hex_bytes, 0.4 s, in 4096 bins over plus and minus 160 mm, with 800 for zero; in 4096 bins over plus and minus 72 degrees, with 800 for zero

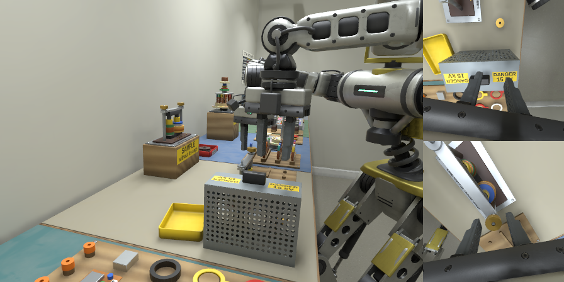R 125 202 812, 0 100 0, -77 0 64, 44. L 123 136 520, 0 100 0, 83 0 -55, 38. Base. Camera 335, 0 22 98, 100 -2 0

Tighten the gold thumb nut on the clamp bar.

8007FA7F780380123D9A3800800800800800800A6B800800800
